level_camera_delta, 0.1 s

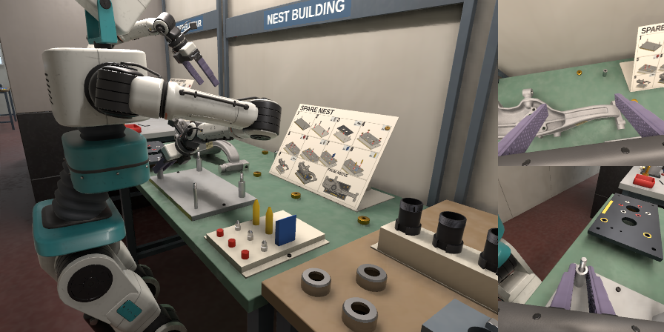R -323 349 1084, -65 60 47, 59 0 81, 21. L -167 55 1308, 52 79 34, 55 0 -84, 128. Base. Camera 384, 0 30 95, 100 0 0

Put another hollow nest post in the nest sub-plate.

R500500500500500500529 L500500500 B500500500
